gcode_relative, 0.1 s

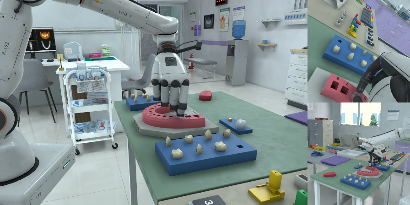R 559 142 57, 0 0 -100, 18 -98 0, 1, tips 25 51 154, 26 81 157, 10 64 89, -14 61 80, -31 60 73. Base. Camera 571 -543 301, -12 95 -28, 99 12 -2

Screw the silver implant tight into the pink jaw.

G91 G1 X-0.5 Y1.2 Z0.0 A-0.2 B0.1 C-12.1 S0.0
